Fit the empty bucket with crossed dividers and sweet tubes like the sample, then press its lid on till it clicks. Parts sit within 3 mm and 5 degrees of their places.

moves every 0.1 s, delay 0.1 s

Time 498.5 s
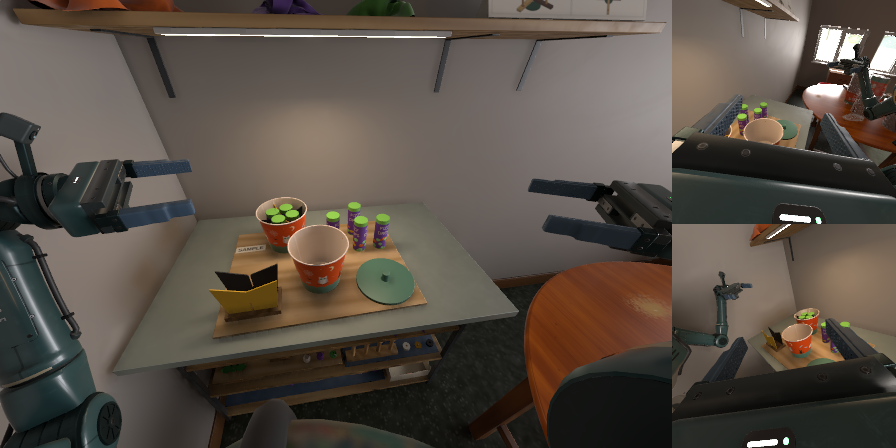C537 R569542319411507544545502589110e607599251 L444540329589507545544512411110e415598266

hold
R500497500 L500497500
R500491500e500491500 L500491500e500491500
R500483500e500482500 L500483500e500482500
R500477500e501477501 L500477500e500477501
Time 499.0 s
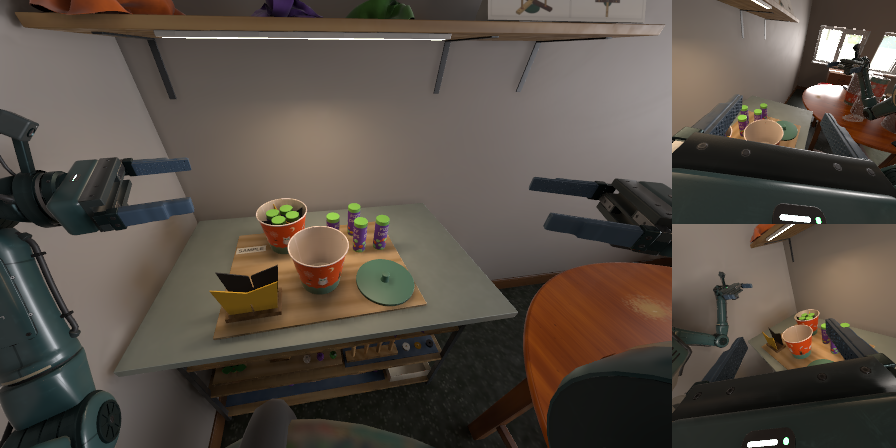C537 R569542319411507544545502589110e607600252 L444540329589507545544512411110e415599266

R500475500e502477502 L500475500e499477502
R500477500e501478501 L500477500e499478501
R500479500e500479500 L500479500e500479500
R500482500e498481499 L500482500e501481498
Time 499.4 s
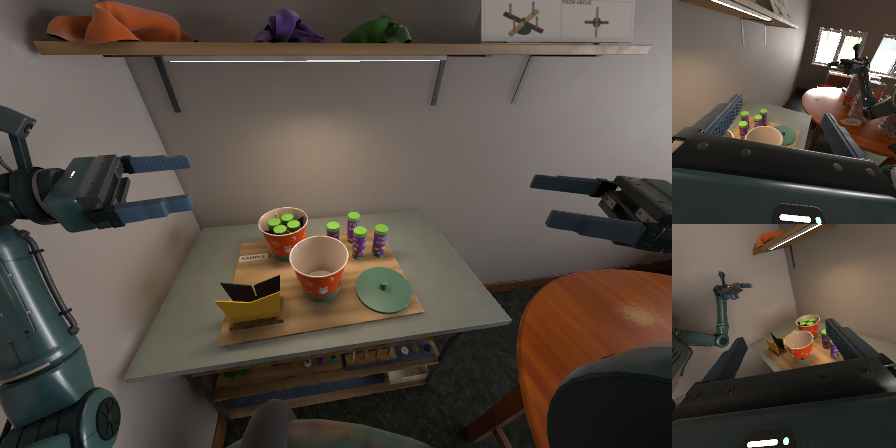C537 R569541319411507544545502589110e608598252 L444538329589507545544512411110e414597267

R500488500e496485497 L500488500e502486496
hold
hold
hold
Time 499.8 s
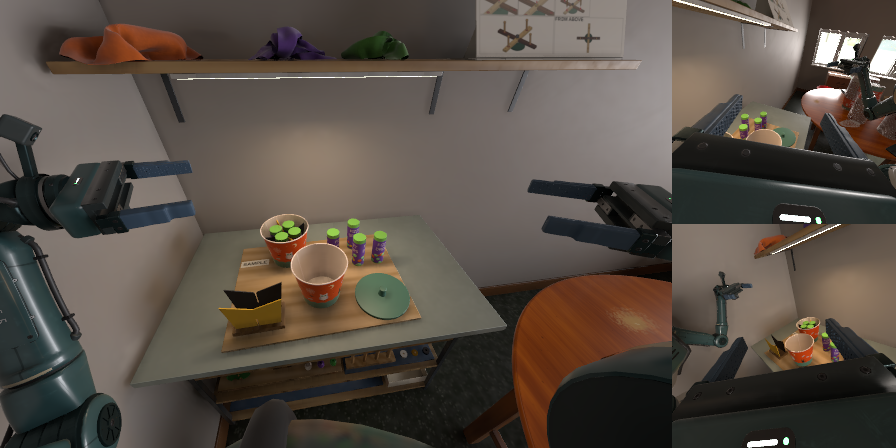C537 R569543319411507544545502589110e607599251 L444541329589507545544512411110e415599266

hold
hold
B502499501
B509494505
B520486510
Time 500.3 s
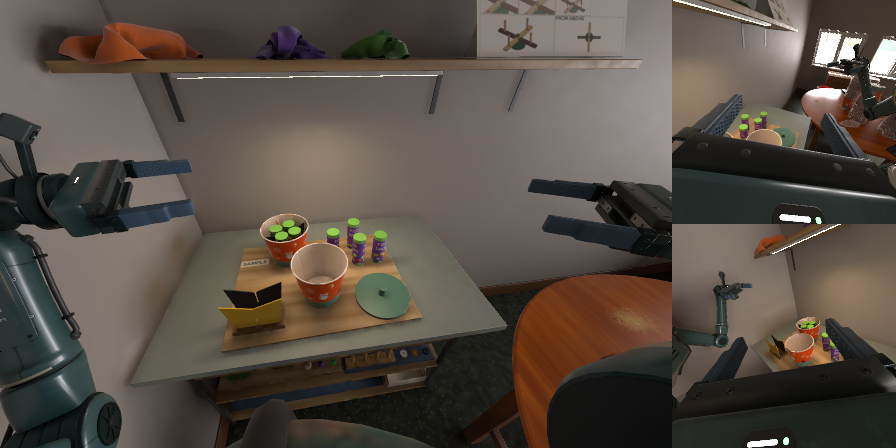C537 R569542319411507544545502589110e607599253 L444540329589507545544512411110e415598267

B531478516
B539472520
B543470522
B542471521
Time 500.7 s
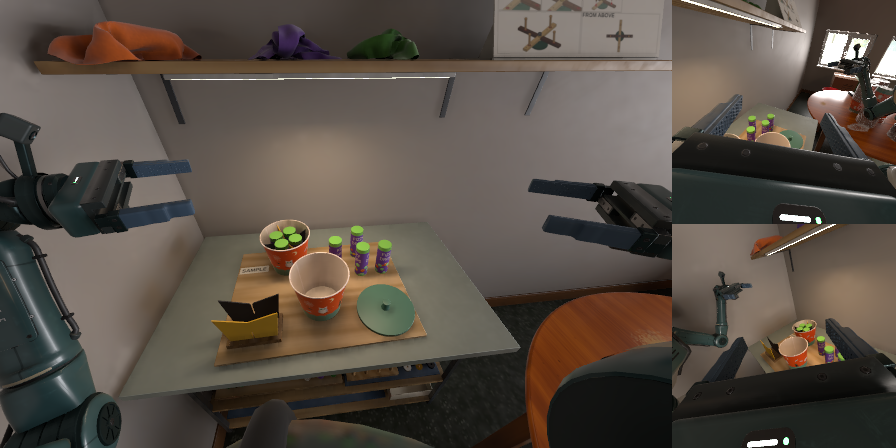C537 R569542319411507545545502589110e608599255 L444540329589507545544512411110e416598268

B538474519
B530479515
B520486510
hold
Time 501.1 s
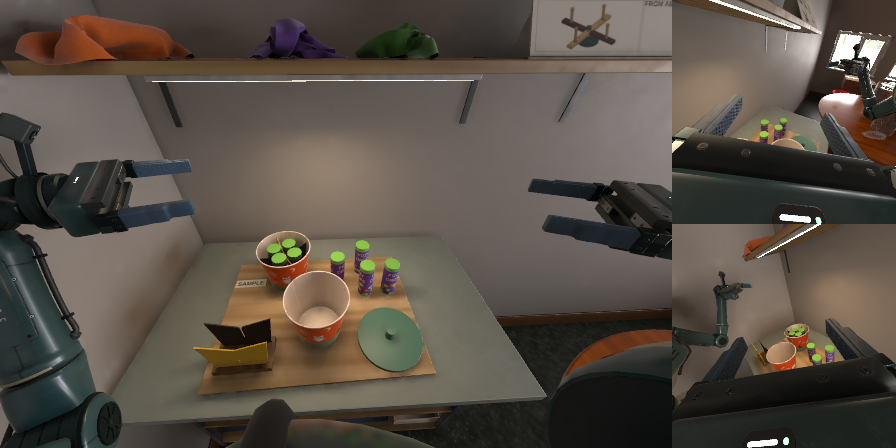C537 R569543319411507544545503589110e607599252 L444540329589507545544512411110e415598266

hold
hold
hold
hold
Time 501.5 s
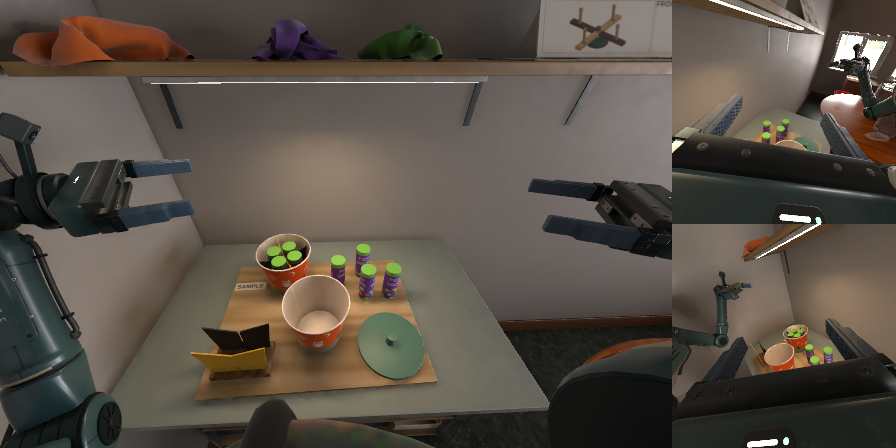C537 R569542319411507544545502589110e607599252 L444540329589507545544512411110e415598266

hold
hold
R489506500500499497460
R477514501499497494460
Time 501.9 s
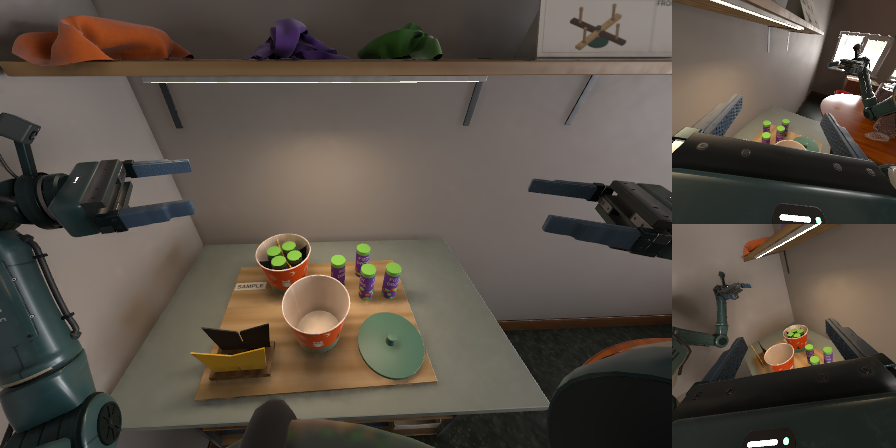C537 R569543319411508544545502589110e607599251 L444540329589507545544512411110e415598266

R464521501498496492460
R456525500498495490460
R453528500498495489460
R453528500498495489460
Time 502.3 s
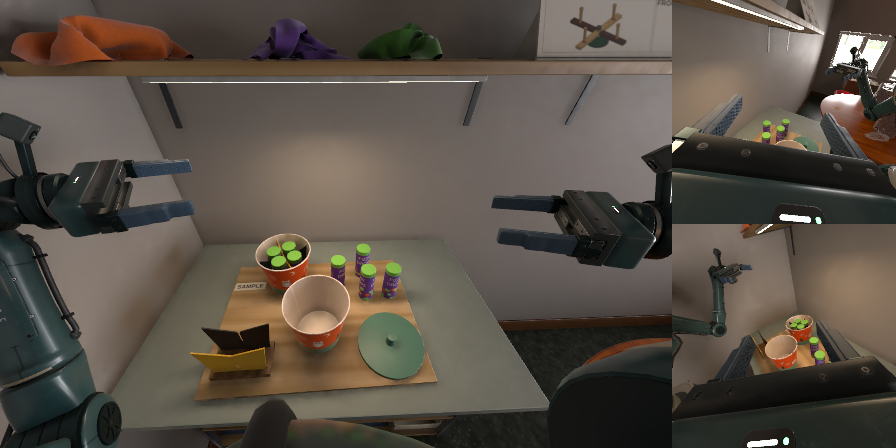C537 R552552319410521538539499592077e607599251 L444540329589507545544512411110e415598266

R452528500497494488460
R453528500497494488460
R453528501498495488466
R452528501498495488500
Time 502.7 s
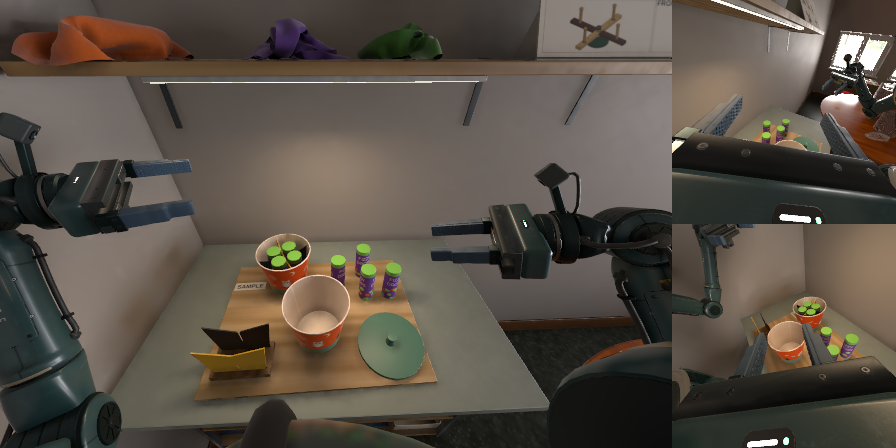C537 R534563319411535530531497595046e611595255 L444540329589507545544512411110e415598266

R453527500498495489500
R455527500498495489500e492491543
R455528500498495489500e475505548
R454528501498495489500e463512548
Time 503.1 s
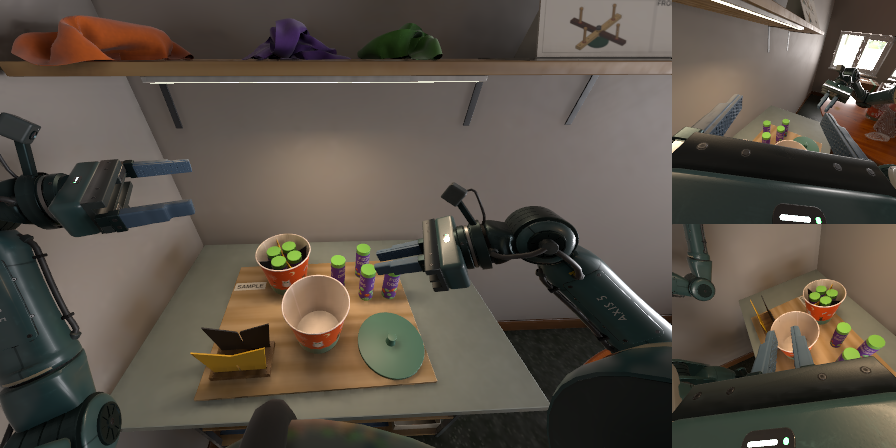C537 R512577319418553521522495597021e609588276 L444540329589507545544512411110e415598266

R453528501498494488500e455514545
R452527500498494488500e449513541
R453527500498495488500e448511535
R453528500497495488500e447508530
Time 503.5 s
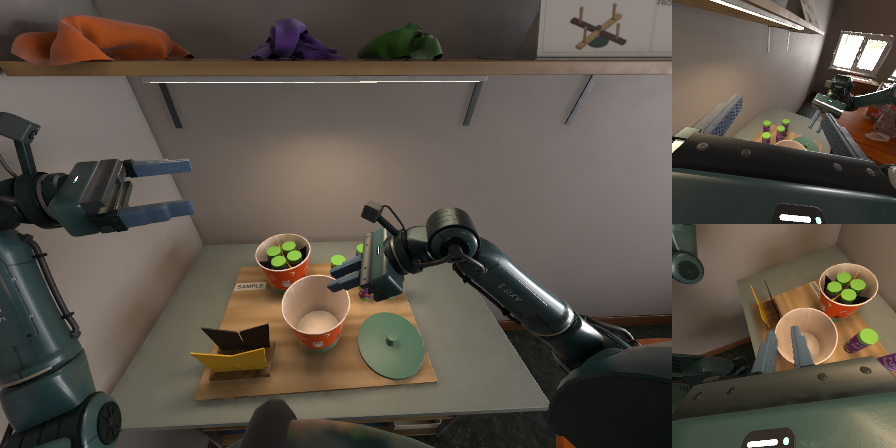C537 R492589319426567513512495599021e588594293 L444540329589507545544512411110e415598266

R454527501497495488500e447504525
R454527500498494488500e448502521
R453527500498494489500
R454527500498495489500
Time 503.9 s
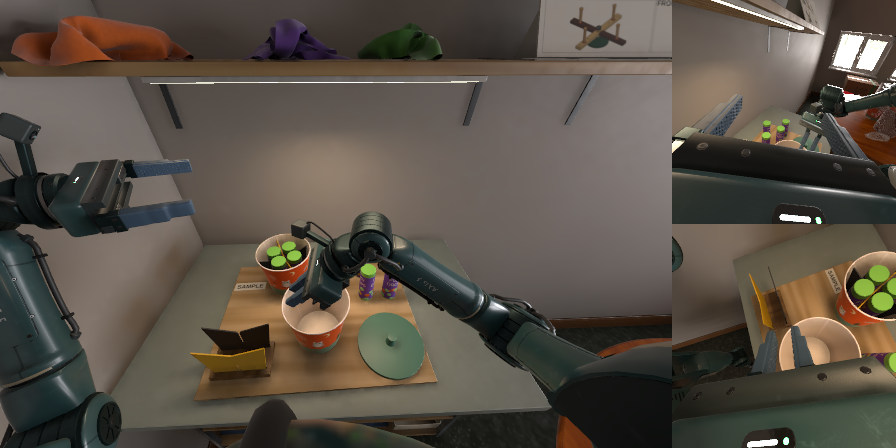C537 R474600319437578505504497600021e571595301 L444540329589507545544512411110e415598266

R454527500498495489500
R456526500498494489500
R463521500498495491500
R472516500499497493500
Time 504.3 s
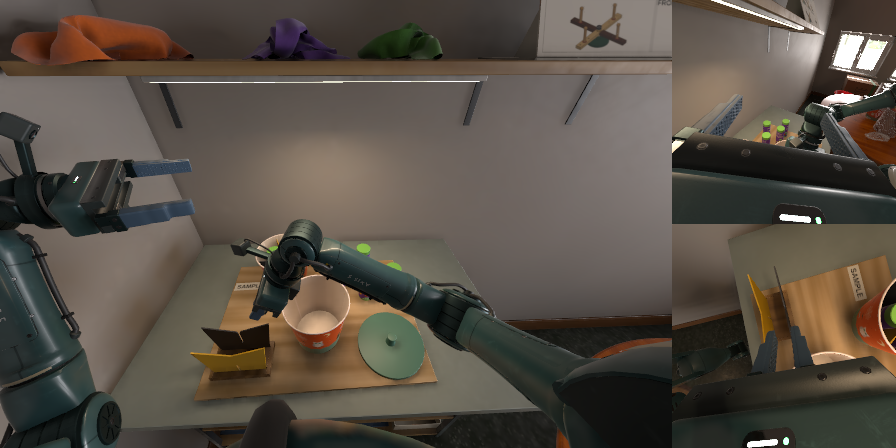C537 R452612319452588497494500600021e545591306 L444540329589507545544512411110e415598266

R485512501500499496500
R495508501
R500505500
R500503500
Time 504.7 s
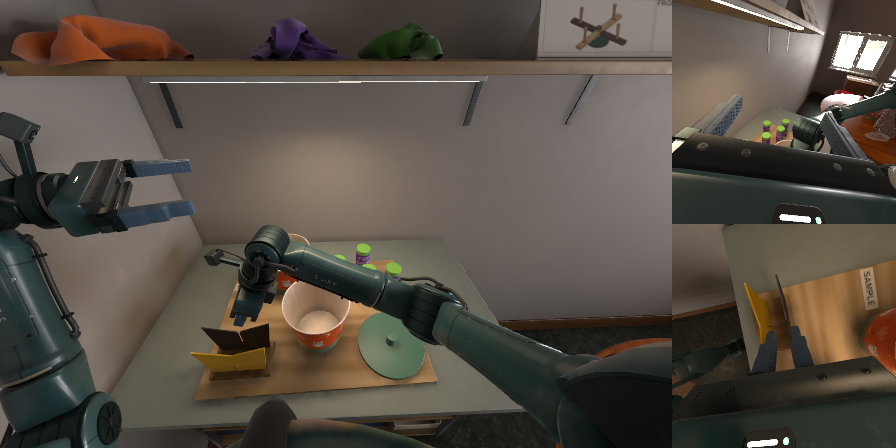C537 R447617319457590496493501600021e540590306 L444540329589507545544512411110e415598266

hold
hold
hold
R498511500
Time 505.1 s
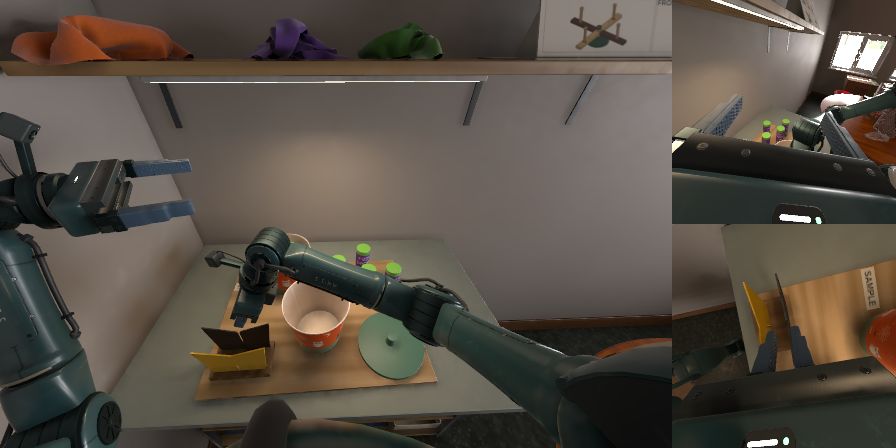C537 R447617319457590496493501600021e540590306 L444540329589507545544512411110e415598266

R496523500e498509492
R496527501500499500500e498510491
R496525500
R498523500
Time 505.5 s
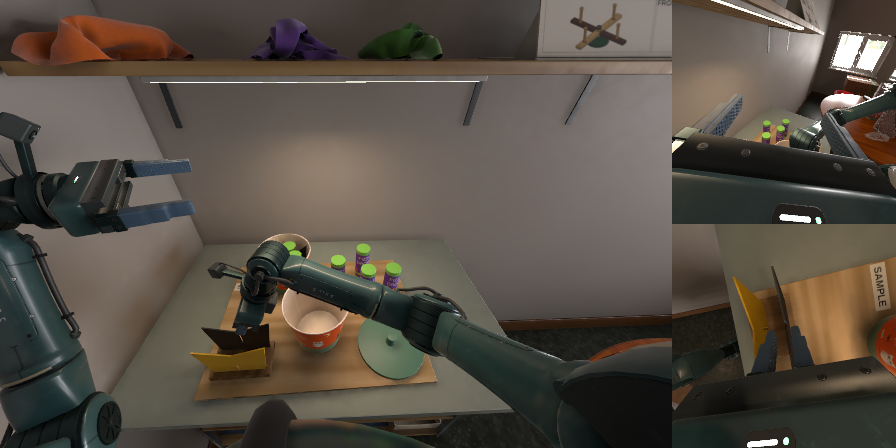C537 R445628319457590496492501600021e539594303 L444540329589507545544512411110e415598266

R500521500
R501513500
R500504500
hold
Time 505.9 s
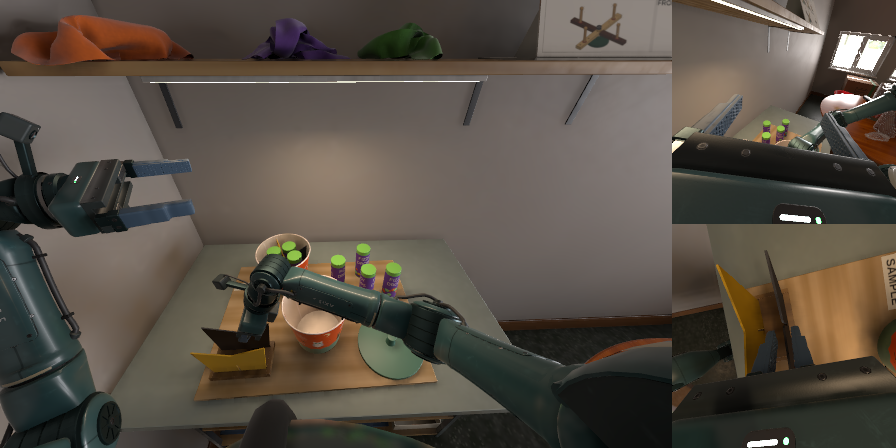C537 R445634319457590496492501600021e540596301 L444540329589507545544512411110e415598266

hold
hold
R500500500500500500479
hold
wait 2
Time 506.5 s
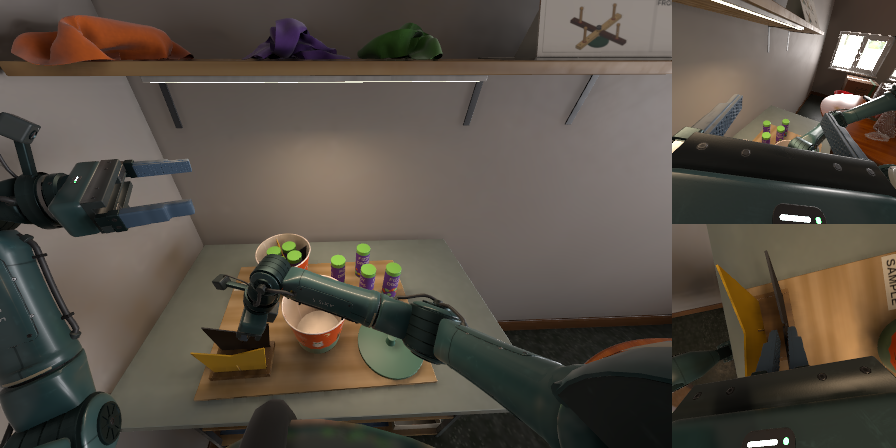C537 R445634319457590496492501600009e540596301 L444540329589507545544512411110e415598266

R500498500 L499501500499499500500
R500489499 L494508502496495501500
R500478499 L488516505493491503500
R500466499500499500500 L482525507489486504500
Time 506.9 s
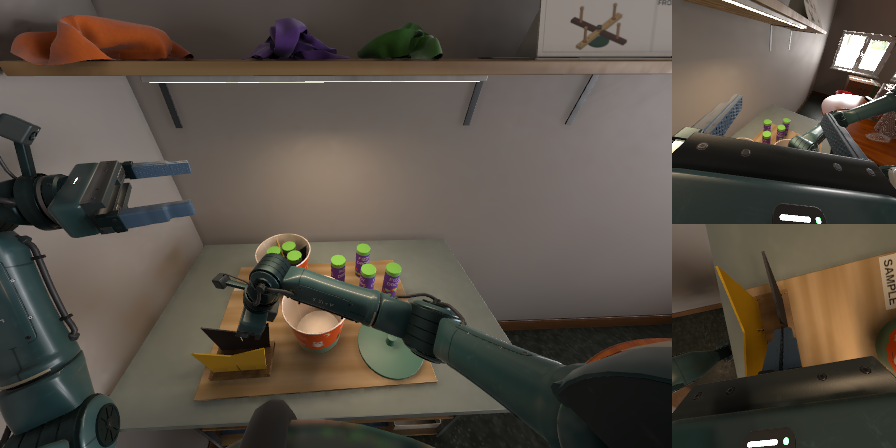C537 R445632319457590496492500600002e540595302 L443541329587509548547510412110e414599265

R500458499499497500500 L477532508486482505500
R501454500500496500500e494484511 L475535509484480506500e490507481
R503453501500494500500e494483511 L474536509483479506500e491506484
R508455502500493500500 L473536509483479506500e491504485
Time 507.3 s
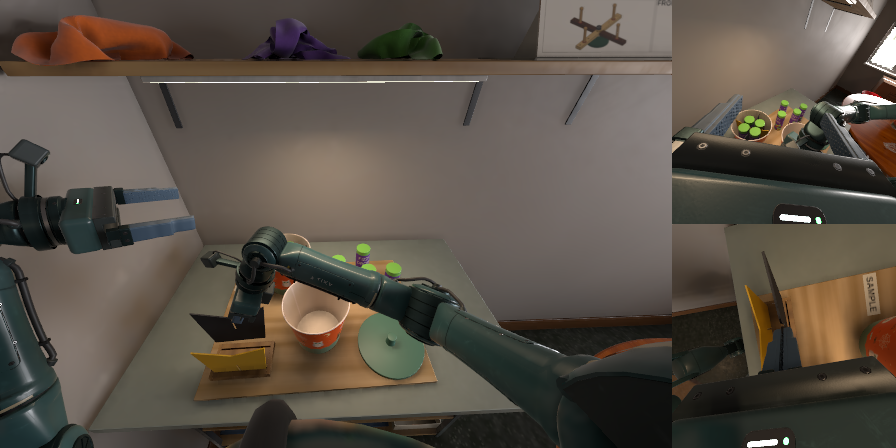C537 R445613319457590494488500599002e538587308 L432556333569529566570497428110e409603256

R514458504500493500500 L473536508484479506500e491503486
R522461508500492501500 L472538508483479507500e492501488
R526454512503491511500 L467549508481479510500e491501487
R532456516505492520500 L468554508481480513500e491501487
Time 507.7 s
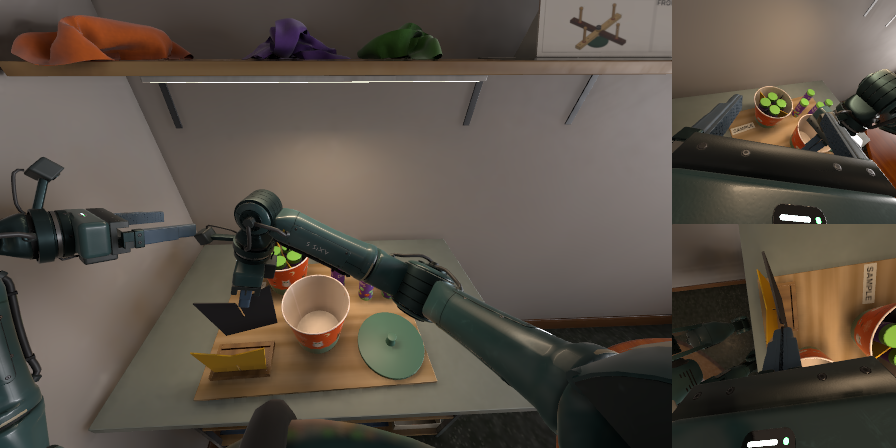C537 R453597321466593488476504597002e540579313 L421571336545550574588484456110e406604251

R546489514500493504500e543498506 L474538506484480511500e492498496
R545498515499493500500e542491507 L473535505484480508500e490495498
R543502515499494499500 L472534505484480507500e482490497
R544504515500494500500 L473534504484479507500e477484497
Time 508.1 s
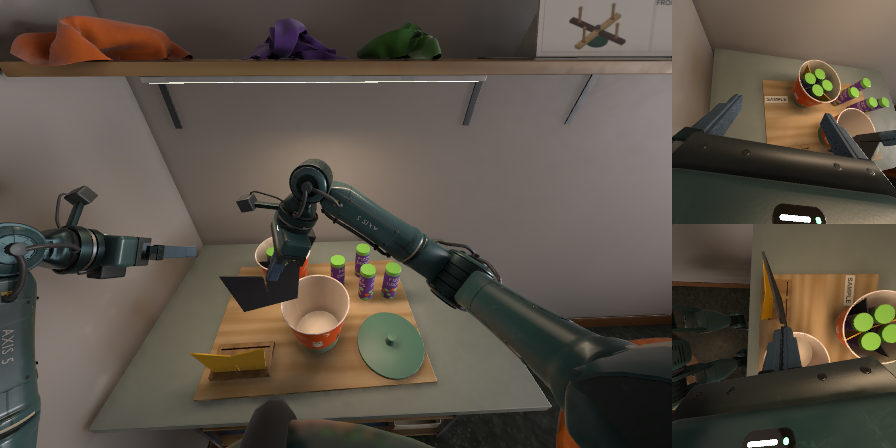C537 R471591328459590485466500594002e558578315 L409587338516572568599490487110e401601249

R543504514500494500500 L475533503484480506500e478482500
R535503511500496500500 L479527502487484505500e483484503
R525503508500497500500e522494498 L484520502491488504500e487487503
R514504505500498499500e516492500 L492513501495494502500e491491500
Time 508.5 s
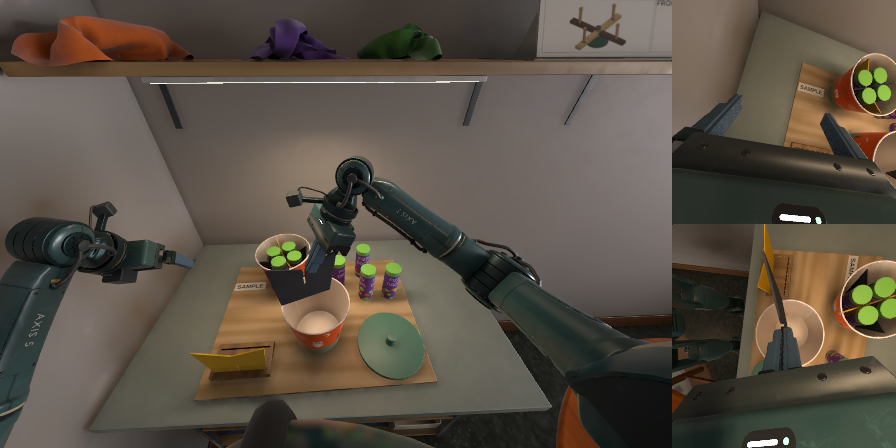C537 R488593333460590482460500592002e571577313 L399600340493585552599499515110e393595249

R504505502e508494501 L498508500e494496497
R500505500 L500505500e497499497
R499503500 L500503500
L501501500500500500500
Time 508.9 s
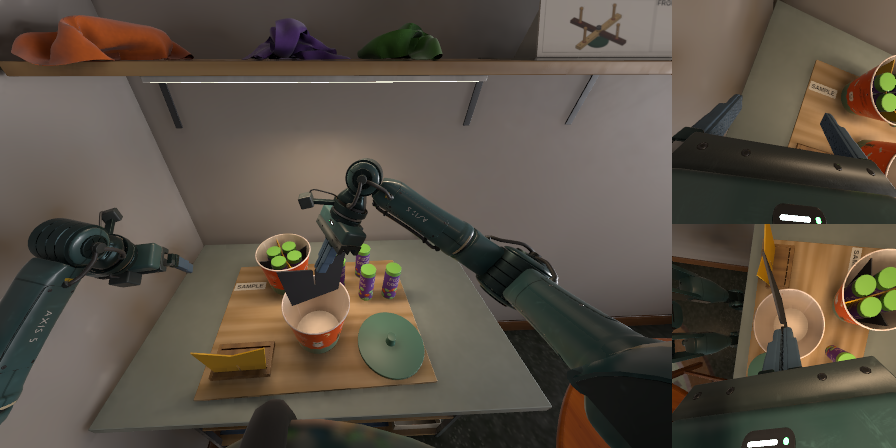C537 R490595334461590482458500591002e573576314 L397604340491587549598500519110e391594249

hold
hold
R500513500 L500500500
R500527501
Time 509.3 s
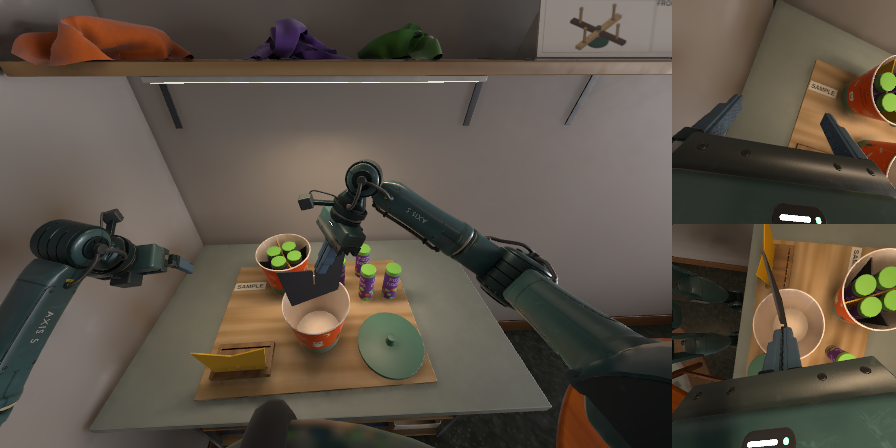C537 R490595334461590482459500591002e573577313 L397604340490587549598500519110e391594248

R501539501
R501547501
R500551501
R500550501
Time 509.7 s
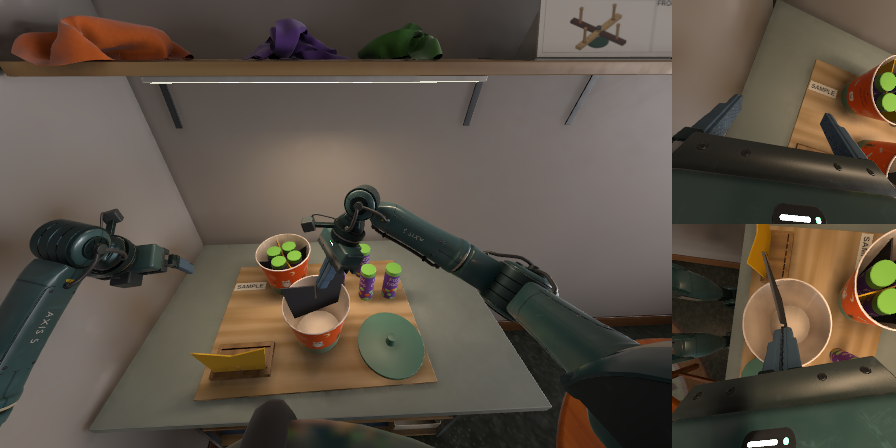C537 R490613334461590481458501591002e575584308 L397604340490587549598500519110e391594248

R500541500
R500530500
R500521500
R500514500
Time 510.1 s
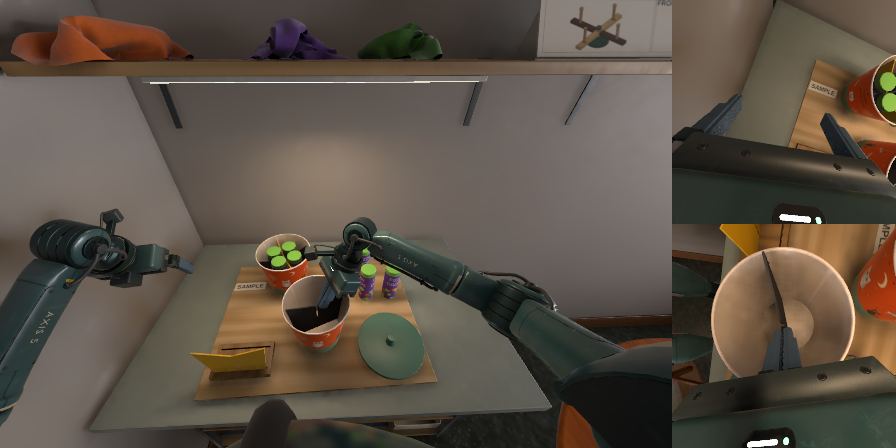C537 R490628334461590481458501591002e575588306 L397604340490587549598500519110e391594248

R500507500
hold
R500501500
hold
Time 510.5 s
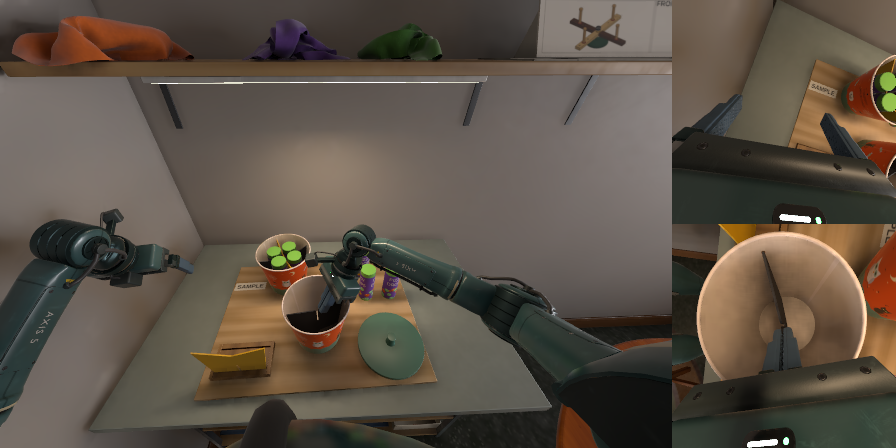C537 R490632334461590482458500591002e575589305 L397604340490587549598500519110e391594249

R500501500500500500518
hold
hold
hold
R500498500
